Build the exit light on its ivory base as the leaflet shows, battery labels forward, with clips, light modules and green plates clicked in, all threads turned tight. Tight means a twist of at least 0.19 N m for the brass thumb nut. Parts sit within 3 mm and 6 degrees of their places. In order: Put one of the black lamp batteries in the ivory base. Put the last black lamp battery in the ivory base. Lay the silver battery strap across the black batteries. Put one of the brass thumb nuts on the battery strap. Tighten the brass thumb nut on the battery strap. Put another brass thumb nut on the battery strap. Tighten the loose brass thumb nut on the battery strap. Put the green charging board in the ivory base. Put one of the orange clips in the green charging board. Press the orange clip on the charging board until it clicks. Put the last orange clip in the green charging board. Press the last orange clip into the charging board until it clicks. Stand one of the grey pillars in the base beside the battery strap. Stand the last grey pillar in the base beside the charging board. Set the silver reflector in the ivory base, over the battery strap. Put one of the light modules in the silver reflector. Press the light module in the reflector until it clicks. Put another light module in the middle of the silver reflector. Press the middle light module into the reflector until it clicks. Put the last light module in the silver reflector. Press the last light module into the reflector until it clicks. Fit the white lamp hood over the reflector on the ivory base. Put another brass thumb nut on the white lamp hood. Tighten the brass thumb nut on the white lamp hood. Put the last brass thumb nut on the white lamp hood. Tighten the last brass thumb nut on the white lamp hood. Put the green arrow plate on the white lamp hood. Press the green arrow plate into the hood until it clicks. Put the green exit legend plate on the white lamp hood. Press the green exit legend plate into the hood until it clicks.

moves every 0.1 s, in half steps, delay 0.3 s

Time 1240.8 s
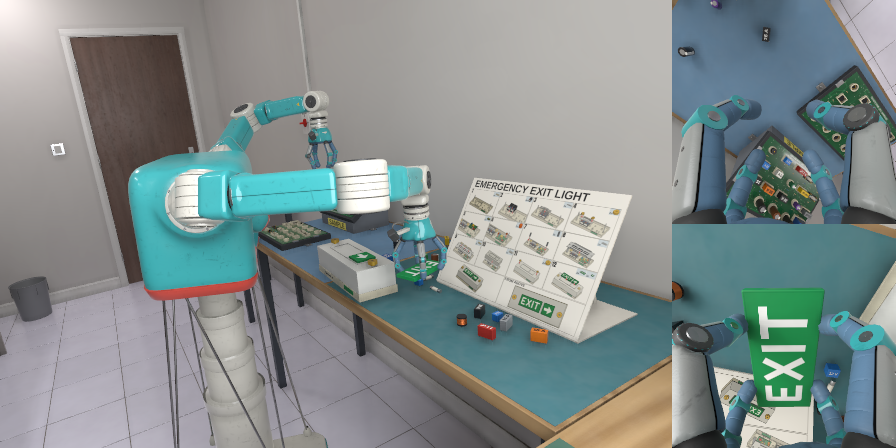C514 R540594512500600500500500600079t500453623i545500623m500545623r454500623e510530445 L486541641500600500414500450055t500535623i535500623m500466623r465500623e421496670

R426472599500424500500e503486579
R427474601500426500500e499490588
R425480601500430500500e493496595
R425486601500438500500e486498598
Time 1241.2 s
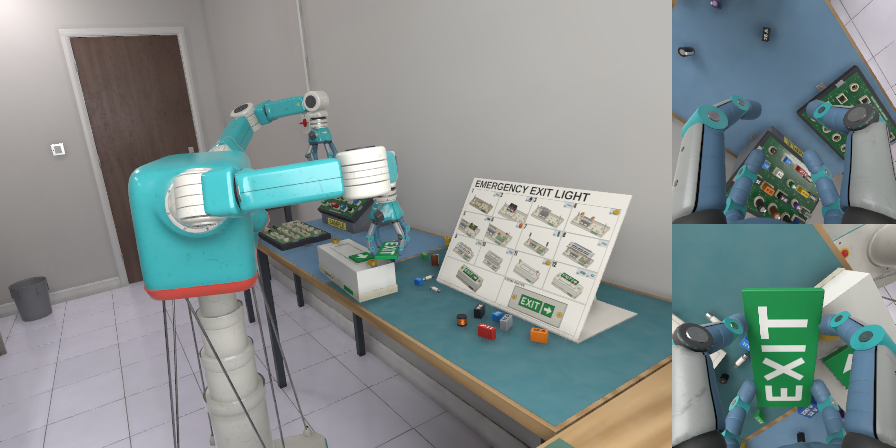C514 R524587533500600500446500584079t500453623i545500623m500545623r454500623e512527460 L487541641500600500414500450055t500535623i535500623m500466623r465500623e421496670

R429502595500452500500e481504592
R439518584502470499500e478512582
R458532554502484499500
R479534526
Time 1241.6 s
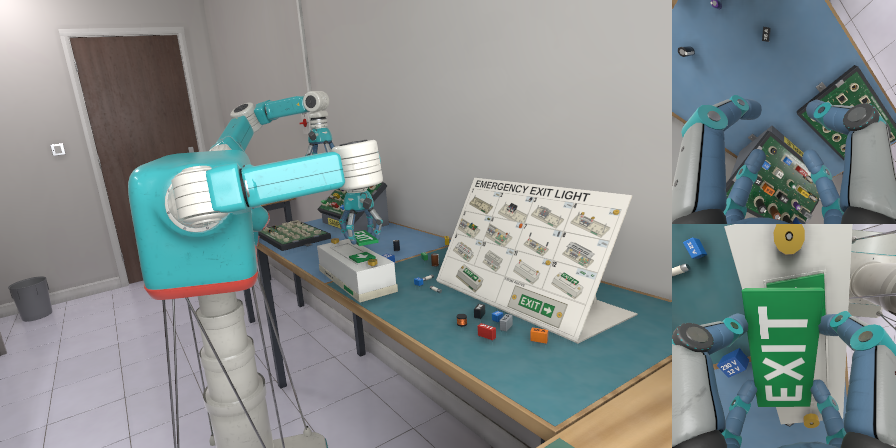C514 R508583555500600500412500548079t500453623i545500623m500545623r454500623e510525480 L487541641500600500414500450055t500535623i535500623m500466623r465500623e421496670

R493524508
hold
hold
hold
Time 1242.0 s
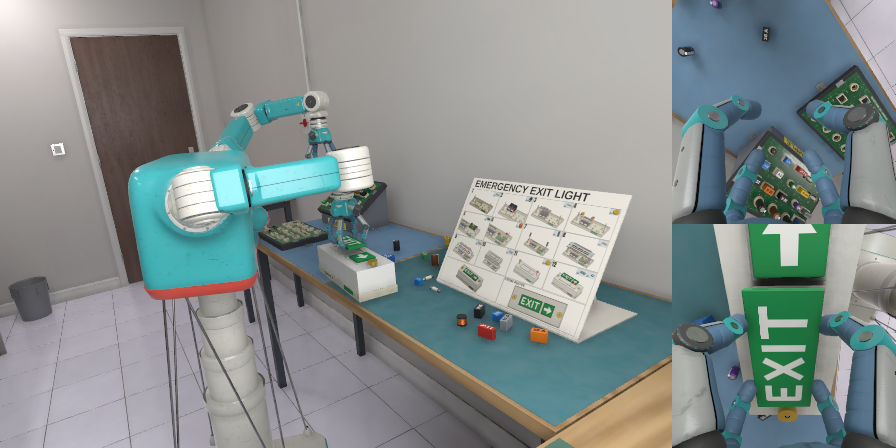C514 R500591565500600500408500538079t500453623i545500623m500545623r454500623e506529493 L486541641500600500414500450055t500535623i535500623m500466623r465500623e421496670

hold
hold
R497498499
R494502501
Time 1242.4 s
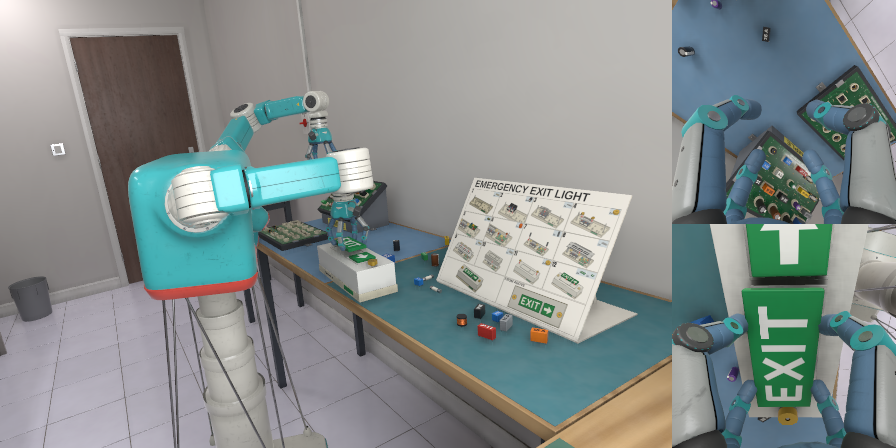C514 R500591565500600500408500539079t500453623i545500623m500545623r454500623e506529493 L486541641500600500414500450055t500535623i535500623m500466623r465500623e421496670

R492504502i486500498m499486498
R492506502m499486498
R496506500m499486498
R497506499m499486498
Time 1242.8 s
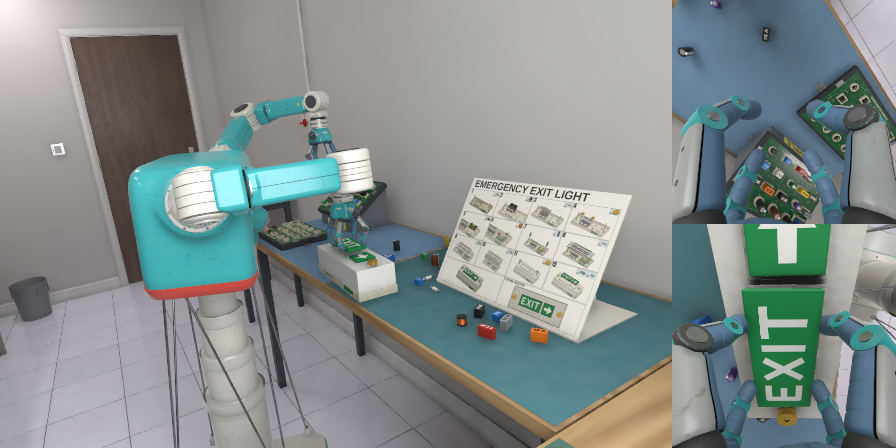C514 R499592565500600500408500539079t500453623i545500623m500545623r454500623e506530493 L486541641500600500414500450055t500535623i535500623m500466623r465500623e421496670

R498506501m499486498
R498506501m499486498
R500504500m499486498
R499504498m498486499
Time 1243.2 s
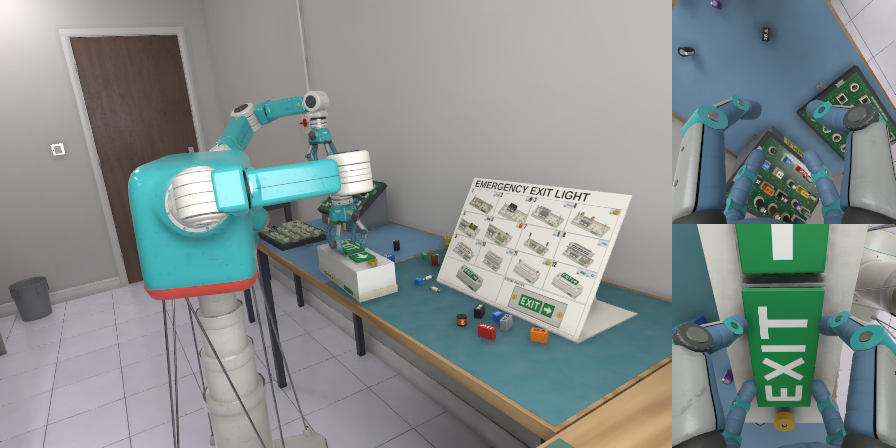C514 R498594565500600500408500539079t500453623i545500623m500545623r454500623e506531493 L486541641500600500414500450055t500535623i535500623m500466623r465500623e421496670

Rm498486499
R500498500m498486499
Rm498486499
Rm498486499
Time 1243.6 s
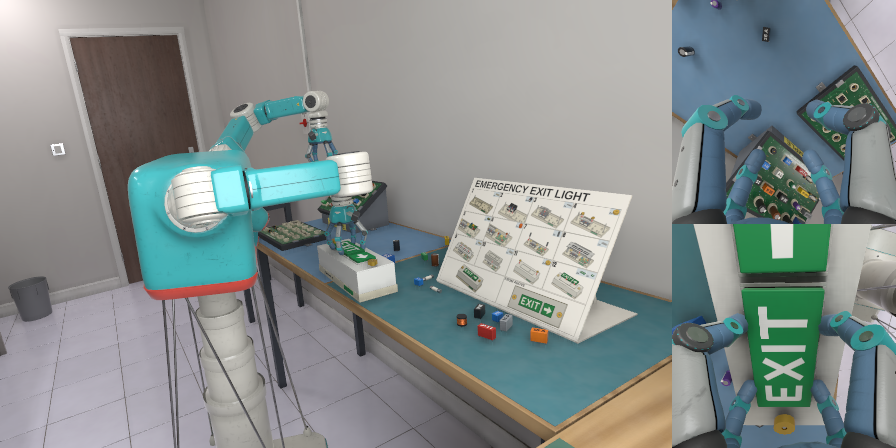C514 R498594565500600500408500539079t500453623i545500623m500545623r454500623e506531494 L486541641500600500414500450055t500535623i535500623m500466623r465500623e421496670

Rm498486499
Rm498486499
Rm498486499
Rt500506500i489500499m498489499r512500499
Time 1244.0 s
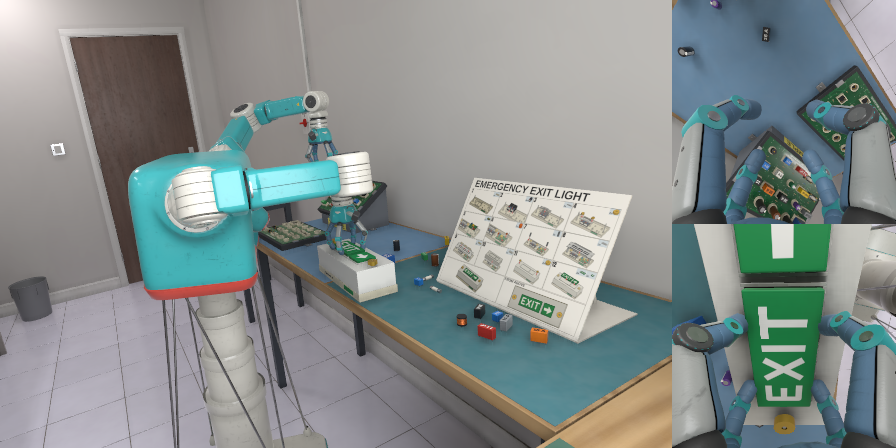C514 R498594565500600500408500539079t500453623i545500623m500545623r454500623e506531494 L486541641500600500414500450055t500535623i535500623m500466623r465500623e421496670

Rt500502500i496500500m499496500r504500500
R498498501t500499500i501500500m500501500r499500500
Rt500498500i502500500m500502500r498500500
Rt500497500i503500500m500503500r497500500
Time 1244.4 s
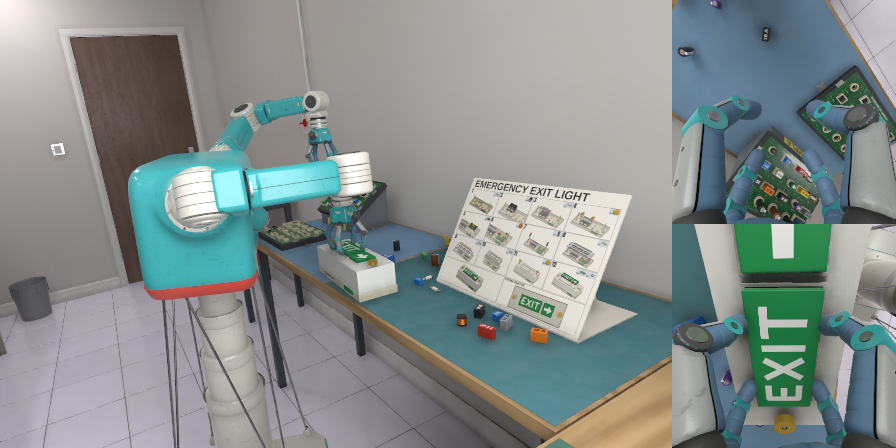C514 R498594565500600500408500539079t500453623i545500623m500546623r454500623e506531494 L486541641500600500414500450055t500535623i535500623m500466623r465500623e421496670

Rt500496500i504500500m500504500r496500500
R498496501t500494500i508500500m500508500r493500500
R497488499t500496500i506500500r495500500
R497478499m500503500
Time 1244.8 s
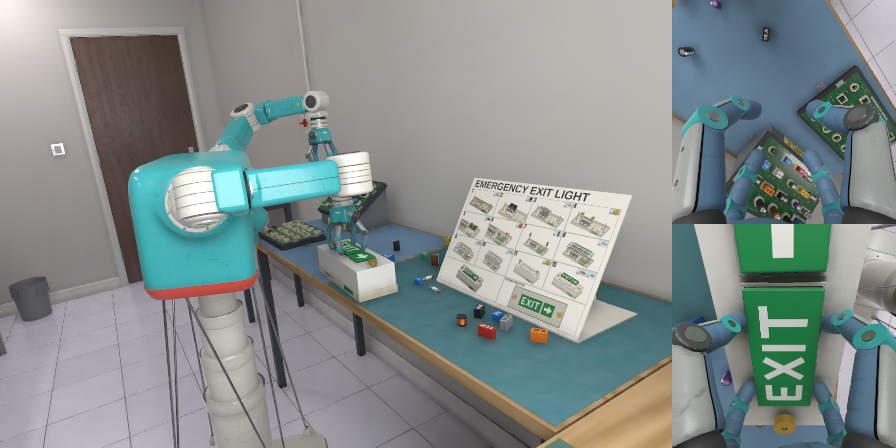C514 R498594566500600500408500539085t500450623i548500623m500548623r451500623e506531494 L486541641500600500414500450055t500535623i535500623m500466623r465500623e421496670

R500482500i501500500
R500492500
hold
hold
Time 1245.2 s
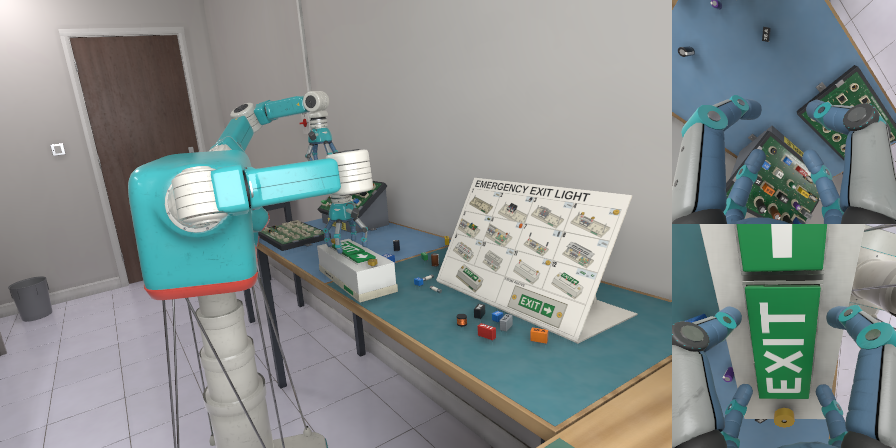C514 R498592566500600500408500539096t500446623i554500623m500555623r446500623e506530494 L486541641500600500414500450055t500535623i535500623m500466623r465500623e421496670

Rt500508500i492500500m500493500r507500500
Rt500513500i487500500m500488500r512500500
Rt500511500i487500500m500488500r512500500
Rt500506500i488500500m500488500r512500500
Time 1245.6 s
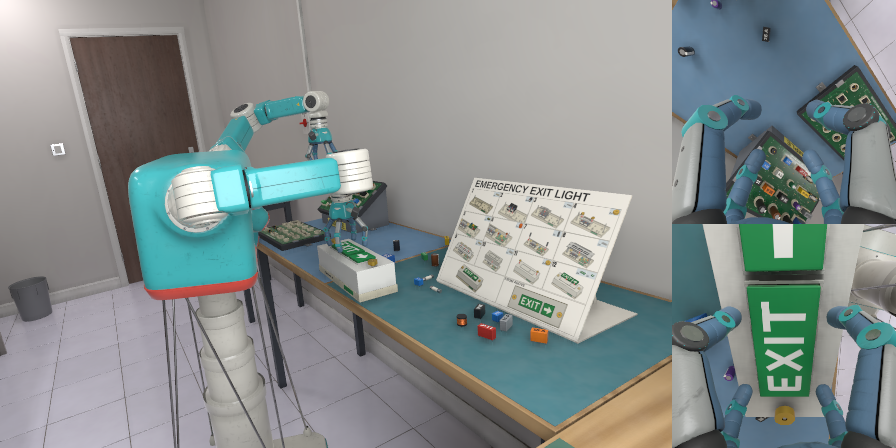C514 R498592566500600500408500539092t500448623i553500623m500553623r447500623e506530494 L486541641500600500414500450055t500535623i535500623m500466623r465500623e421496670

Rt500503500i495500500m500490500r506500500
Rt500504500i495500500m500495500r505500500
Rt500505500i496500500m500496500r504500500
Rt500505500r504500500
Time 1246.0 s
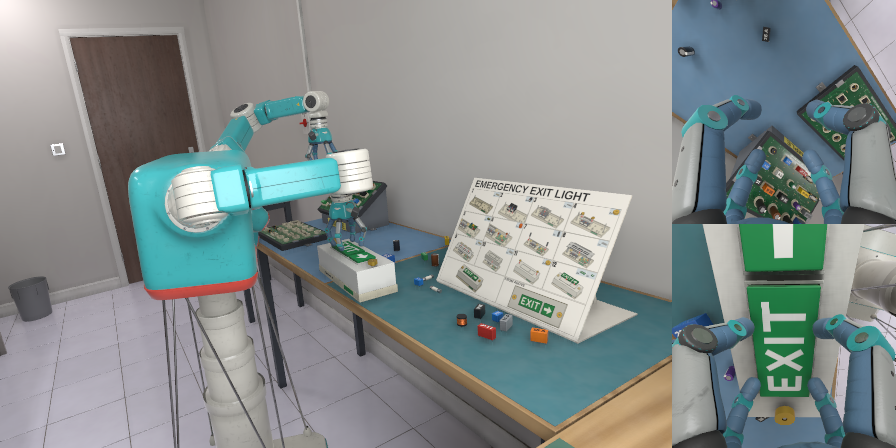C514 R498592566500600500408500539069t500458623i539500623m500540623r460500623e506530494 L486541641500600500414500450055t500535623i535500623m500466623r465500623e421496670

Ri496500499m500495499r505500499
R498500501t500510497i485500496m500484495r516500495
R498506501t500501500i500500501m500501500r501500500
R497512499i503500501m500504501r496500501
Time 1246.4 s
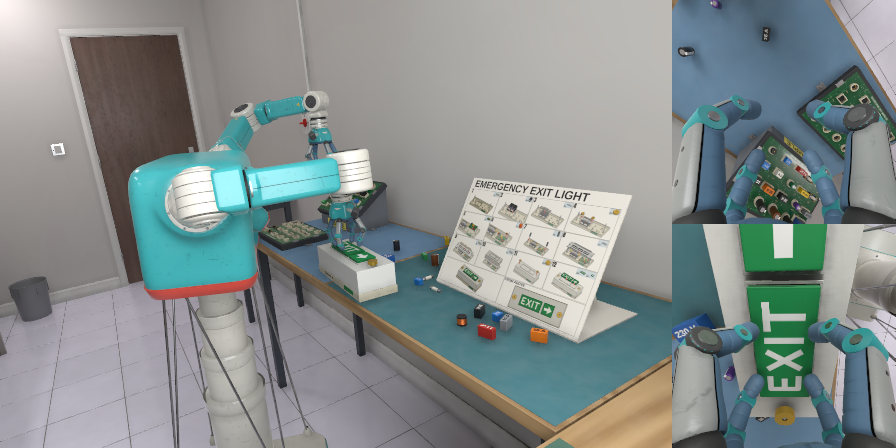C514 R499592566500600500408500539058t500464623i536500623m500535623r464500623e506530494 L486541641500600500414500450055t500535623i535500623m500466623r465500623e421496670

R499512498
R499516498i506500502m500505502
R499520498498500501500t500497501i507500502m500506502r496500501
R499524498i508500502m500507502r495500501
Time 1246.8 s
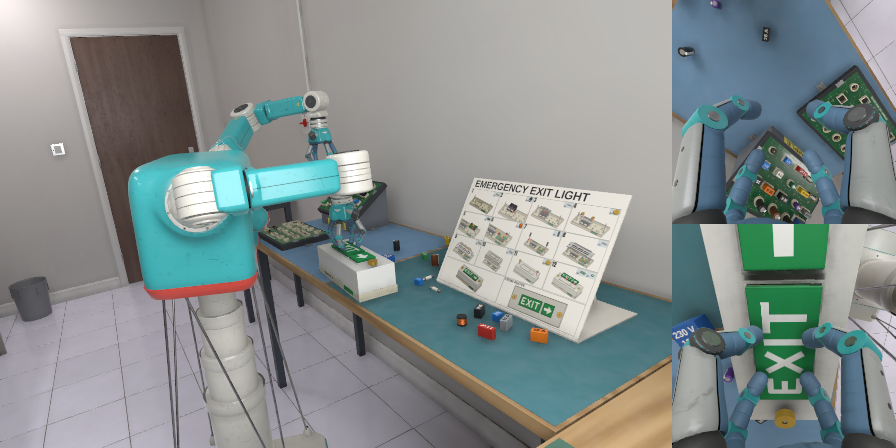C514 R498593566500600501408500539050t500467623i529500622m500530622r469500622e506531494 L486541641500600500414500450055t500535623i535500623m500466623r465500623e421496670

R499526498i509500502m500508502
Rt500496501i510500502m500509502r494500501
R499526498i511500503m500510503r494500502
Rt500495502i512500503r493500502
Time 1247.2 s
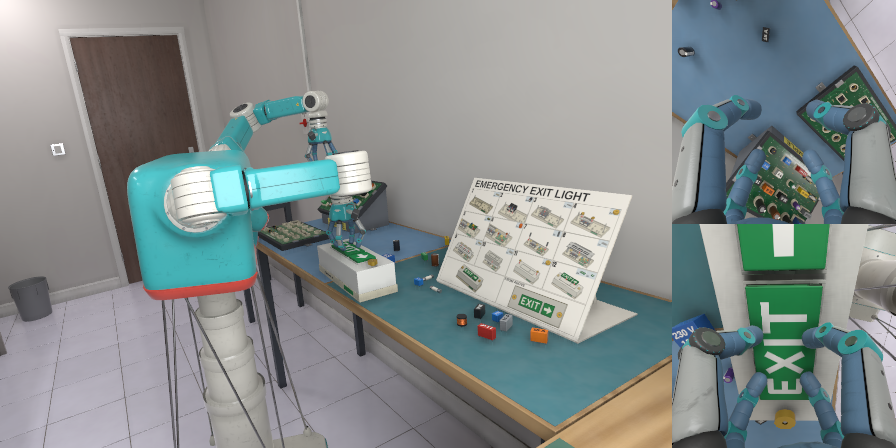C514 R498593566500600500408500539050t500467622i530500622m500530622r468500622e505531494 L486541641500600500414500450055t500535623i535500623m500466623r465500623e421496670

Ri514500503m500511503
Ri515500503m500512503r492500502
Rt500494501i515500503m500513503r491500502
R501496502500500500500t500487501i523500502m500521502r484500502
R498486501t500475500i535500500m500533500r473500500
R494480496t500477499i536500495m500536496r473500498
R486468485t500488499i512500498m500513498r487500498
R479456470t500497500i497500500m500499500r498500500
R465444452i491500502m500492502
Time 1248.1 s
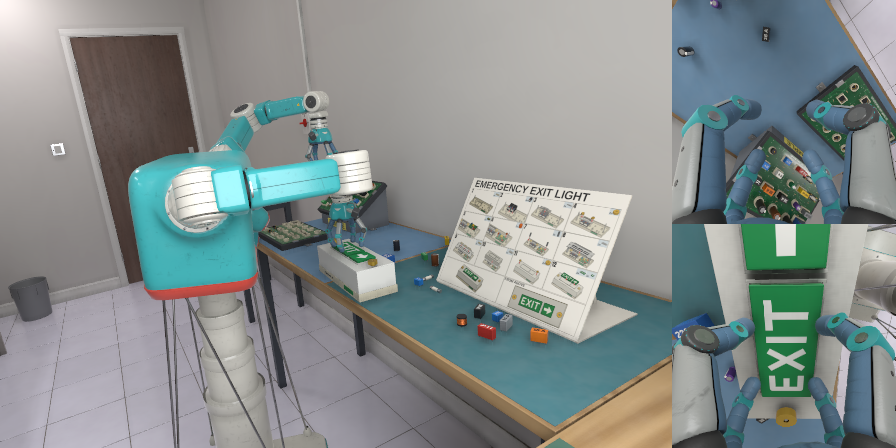C514 R499592566500600500408500539081t500454624i550500624m500548624r454500624e505530494 L487542641500600500414500450055t500535623i535500623m500466623r465500623e421496670

R455432435t500501500m500494501
R448426425t500501500
R447428424
R449434427i499500500e504456445
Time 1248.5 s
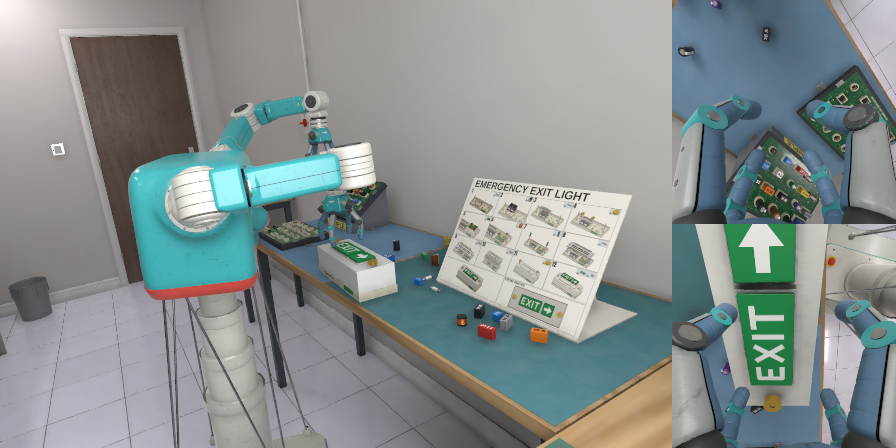C514 R493582558501600500408501539104t500442623i559500623m500559623r442500623e508523485 L487541641500600500414500450055t500535623i535500623m500466623r465500623e421496670

R457444439e501462453
R467460456499500503500e499474467
R480476474
R492488488
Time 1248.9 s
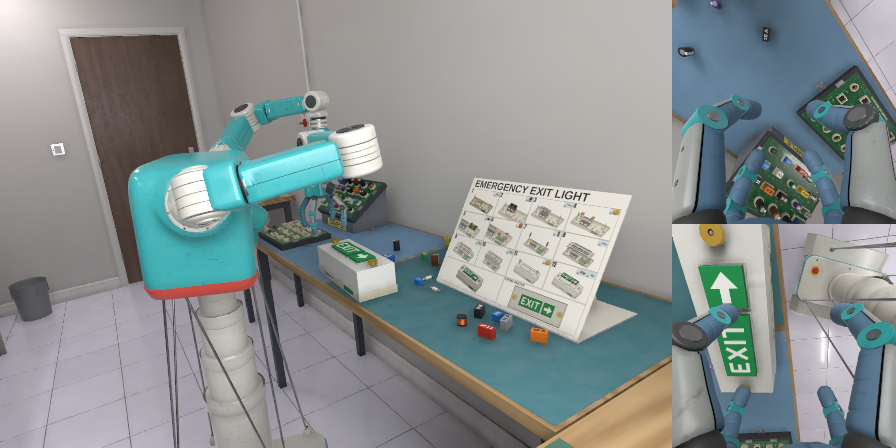C514 R484569543501600501408501539101t500443623i557500623m500557623r443500623e510516475 L487541641500600500414500450055t500535623i535500623m500466623r465500623e421496670

hold
hold
hold
R498498501
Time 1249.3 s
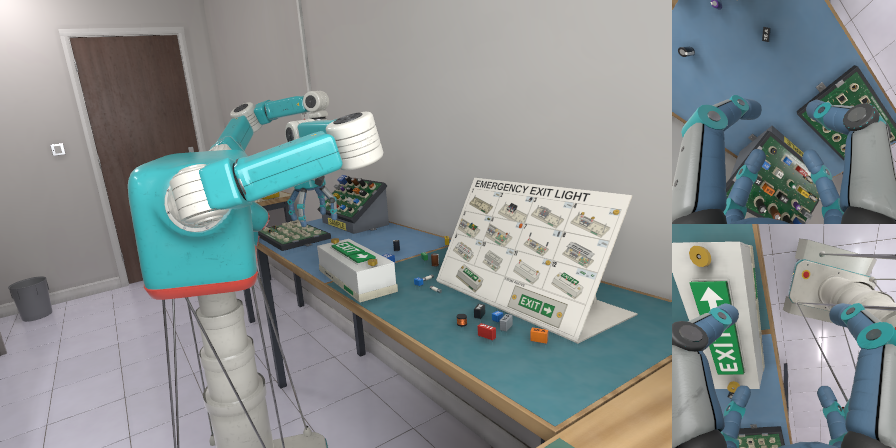C514 R479563536501600500408500539101t500443623i557500623m500557623r443500623e509512470 L486541641500600500414500450055t500535623i535500623m500466623r465500623e421496670

hold
hold
hold
hold
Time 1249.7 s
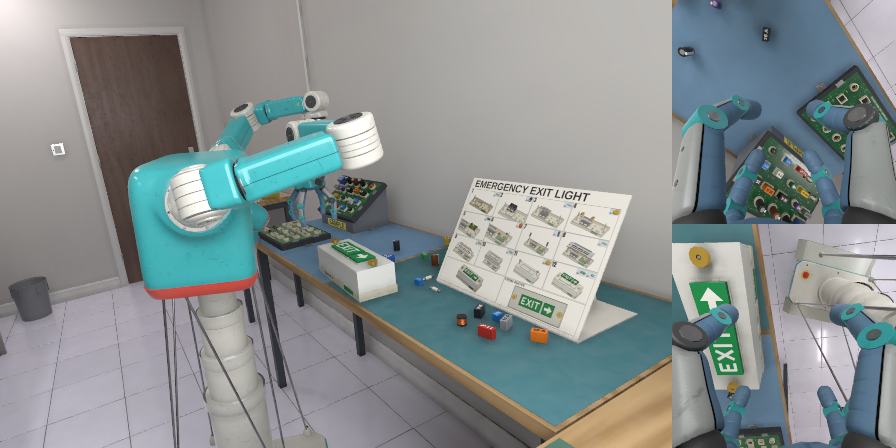C514 R479563536500600500408500539101t500443623i557500623m500557623r443500623e509512470 L486541641500600500414500450055t500535623i535500623m500466623r465500623e421496670

hold
hold
hold
hold
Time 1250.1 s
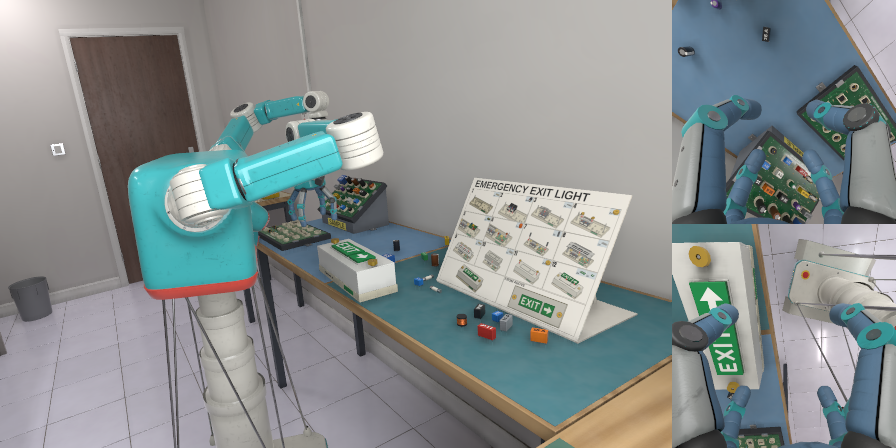C514 R479563536500600500408500539101t500443623i557500623m500557623r443500623e509512471 L486541641500600500414500450055t500535623i535500623m500466623r465500623e421496670

done
